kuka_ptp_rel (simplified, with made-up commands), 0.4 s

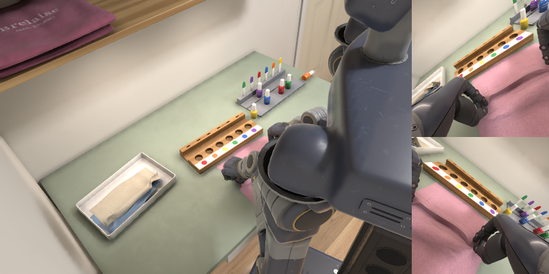R joints 16 -40 8 118 16 -41 -10, 276 -272 15, 4 6 -100, 95 -30 2, 0, tips 16 34 123, 24 48 125, 6 44 123, -10 40 59, -21 40 54. L joints 45 2 -104 94 -22 -63 48, 333 -85 14, -1 -8 -100, -95 30 -2, 0, tips 17 -34 123, 24 -46 124, 6 -46 123, -9 -40 59, -21 -40 53. Torso joints 616. Base. Camera 25 518 895, 41 -58 -70, -86 -51 -8

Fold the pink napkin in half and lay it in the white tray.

R: PTP_REL {A1 0.16, A2 -0.19, A3 -0.14, A4 0.79, A5 -0.24, A6 -0.55, A7 0.21}
R: SET_ring({ring_x -0.4, ring_y 1.3, ring_z -2.4})
R: SET_little({little_x -0.6, little_y 0.9, little_z -2.4})
L: PTP_REL {A1 0.00, A2 -0.37, A3 0.29, A4 0.62, A5 -0.06, A6 -0.52, A7 -0.62}
L: SET_thumb({thumb_x 0.1, thumb_y -1.2, thumb_z -0.8})
L: SET_middle({middle_x -0.5, middle_y 2.1, middle_z -0.3})
L: SET_ring({ring_x 0.1, ring_y -0.9, ring_z -1.2})
L: SET_little({little_x -0.3, little_y -0.8, little_z -1.0})
